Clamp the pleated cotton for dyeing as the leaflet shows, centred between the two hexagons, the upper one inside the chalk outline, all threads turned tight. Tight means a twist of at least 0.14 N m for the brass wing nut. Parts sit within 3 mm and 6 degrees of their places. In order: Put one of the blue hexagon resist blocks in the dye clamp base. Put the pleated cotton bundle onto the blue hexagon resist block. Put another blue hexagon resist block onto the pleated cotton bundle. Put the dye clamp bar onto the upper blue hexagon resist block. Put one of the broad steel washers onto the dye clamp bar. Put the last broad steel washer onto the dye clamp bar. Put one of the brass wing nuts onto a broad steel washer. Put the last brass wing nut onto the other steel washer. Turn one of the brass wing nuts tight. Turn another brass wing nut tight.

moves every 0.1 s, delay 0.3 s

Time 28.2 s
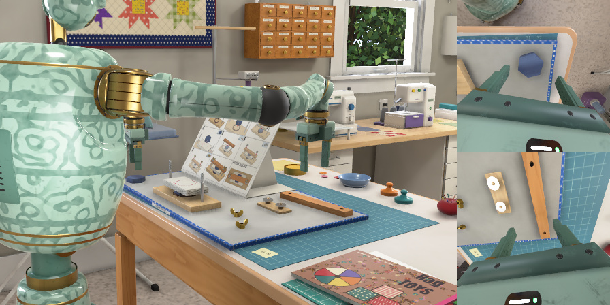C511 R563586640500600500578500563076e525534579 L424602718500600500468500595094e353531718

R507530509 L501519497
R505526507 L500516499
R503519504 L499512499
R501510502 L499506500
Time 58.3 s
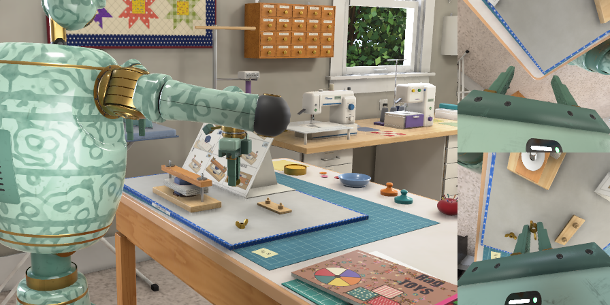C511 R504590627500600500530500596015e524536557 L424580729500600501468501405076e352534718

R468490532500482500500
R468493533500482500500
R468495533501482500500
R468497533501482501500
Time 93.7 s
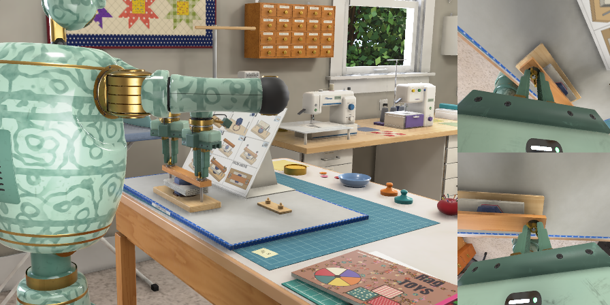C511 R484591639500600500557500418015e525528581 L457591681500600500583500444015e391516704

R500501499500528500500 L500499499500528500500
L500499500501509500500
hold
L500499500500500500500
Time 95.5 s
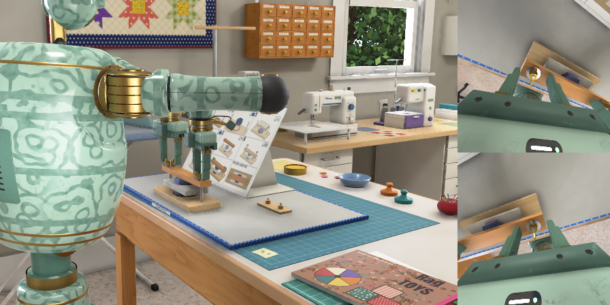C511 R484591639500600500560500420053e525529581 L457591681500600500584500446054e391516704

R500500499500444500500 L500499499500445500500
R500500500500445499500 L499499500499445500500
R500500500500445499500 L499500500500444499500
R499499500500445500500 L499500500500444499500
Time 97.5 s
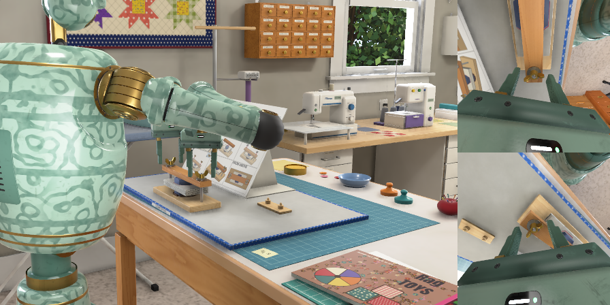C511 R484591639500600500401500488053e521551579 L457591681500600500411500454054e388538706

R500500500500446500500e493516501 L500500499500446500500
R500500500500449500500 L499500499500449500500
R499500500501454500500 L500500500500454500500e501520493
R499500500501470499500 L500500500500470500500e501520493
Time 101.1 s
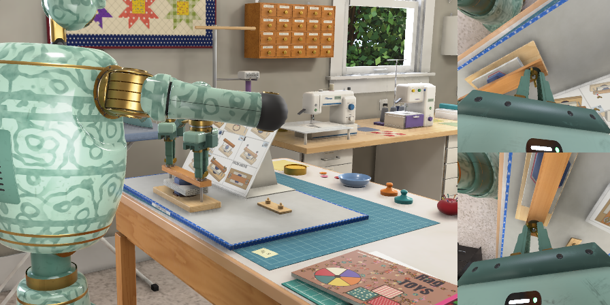C511 R483591639500600501566500575016e525536580 L457592681500600500535500594016e390523706

R500501498499553500500 L500499500500553501500
R500501498499553501500 L500499500500554500500
R500501498500554501500 L500499500500554500500
R500501498500554500500 L500499500501553500500
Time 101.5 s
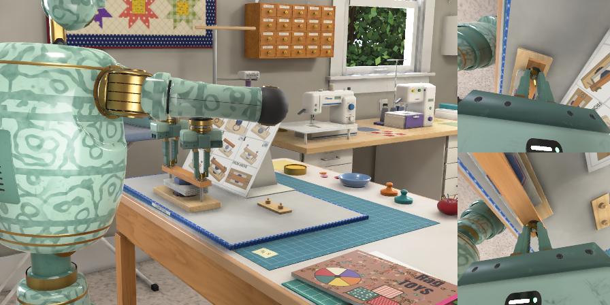C511 R484591639500600501600500504016e525533580 L457592681500600500592500539016e391519705

R500501498499553500500 L500499500501553500500e501497499
R499501499499553501500 L500499500501554501500
R499501499500553501500 L500499500501553501500
R499501499500552500500 L500499500500552500500
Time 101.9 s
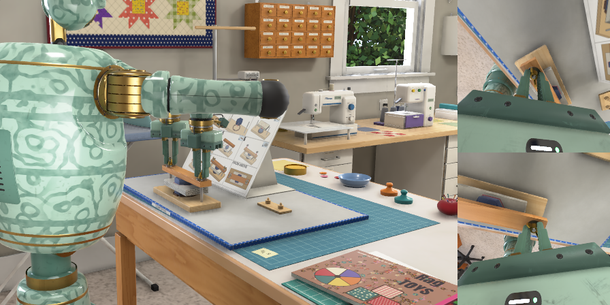C511 R484591639501600501572500431015e525529580 L457592681500600500592500461016e391517705

R499501499499549500500 L500499499500550500500
R499501499500536500500e500488501 L499499499501536500500
R499501499500517500500 L499499499500517500500
hold
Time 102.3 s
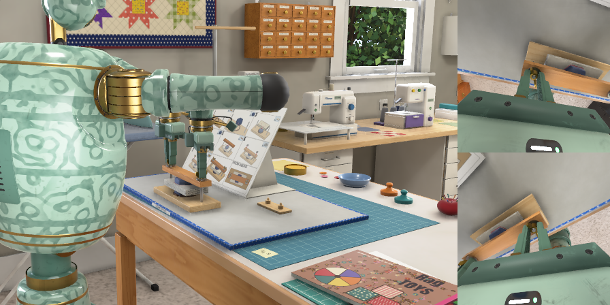C511 R484591639500600500502500400016e525525581 L457592681500600500538499407016e391514704

hold
R500501499500501500534 L499499499500501500534
hold
hold
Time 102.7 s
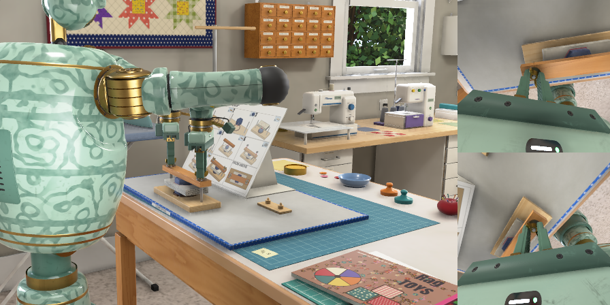C511 R484591639500600500479500402015e525523582 L457592681500600500516500401016e391514704

hold
hold
R499492500500495500500 L500493500500496500500
R499481500500488500500 L500482500500488500500
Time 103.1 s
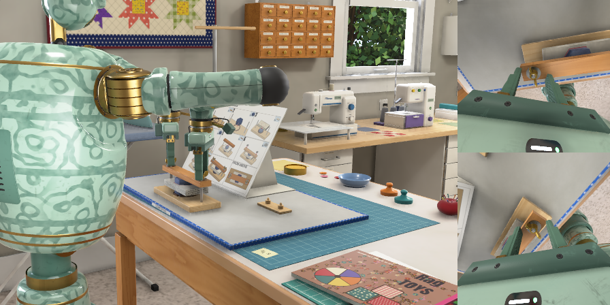C511 R484592639500600500478500402049e525523582 L457592681500600500515500401050e391514704

R500474499500483500500 L499474500500483500500
R500472497500481500500 L497471501500481500500
R501472492500481500500 L493472503500481500500
R502474485500481500500 L488473507500481500500
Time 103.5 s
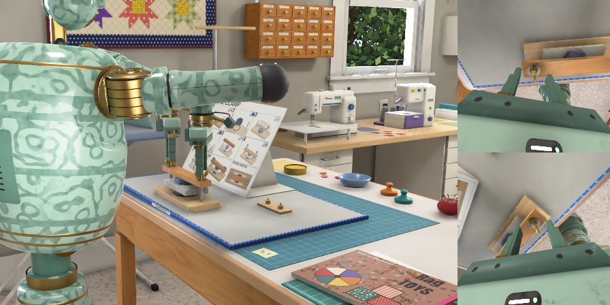C511 R484585639500600500494500400049e525520581 L457585681500600500529500404050e390510703

R503477481500483500500 L484476510500483500500
R503481480500485500500 L483480511499485500500
R502488485499490500500 L487487509499490500500
R501495493 L494495504500496501500
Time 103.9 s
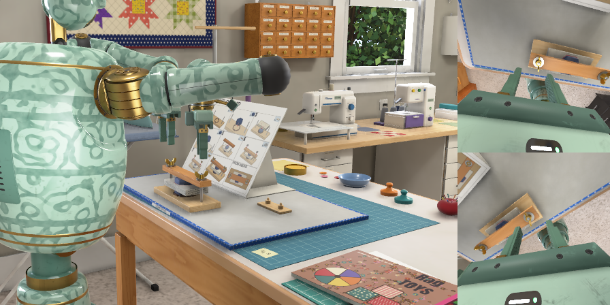C511 R484574634500600501521501402049e525516573 L452574684500600501555500416050e384503705

hold
R500500500500500500500
hold
hold
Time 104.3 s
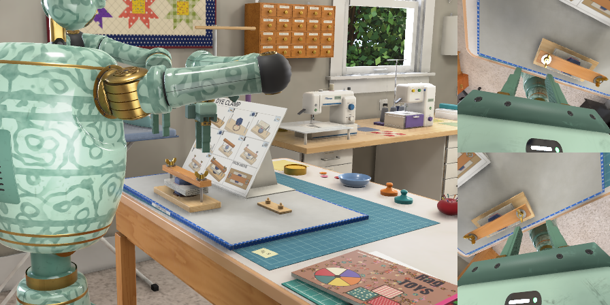C511 R485571630500600500530500405049e525515569 L449570687500600500562500422050e381501706

hold
hold
hold
hold
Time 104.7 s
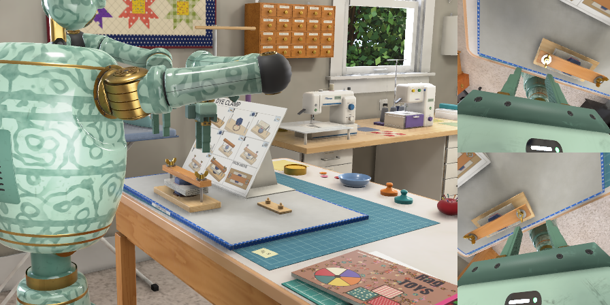C511 R485571630500600500530500405049e525515569 L449570687500600500562500422050e381501706

hold
hold
hold
hold
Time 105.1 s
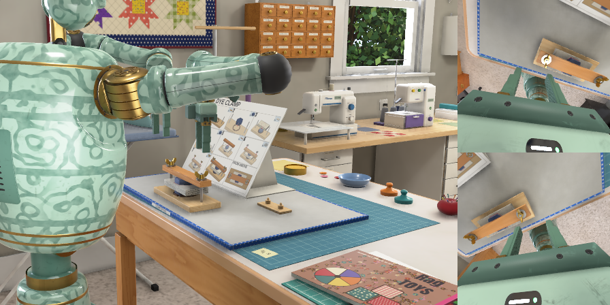C511 R485571630500600500530500405049e525515569 L449570687500600500562500422050e381501706

hold
hold
hold
hold
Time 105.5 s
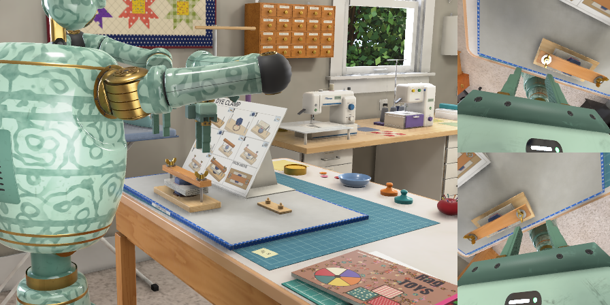C511 R485571630500600500530500405049e525515569 L449570687500600500562500422050e381501706

done
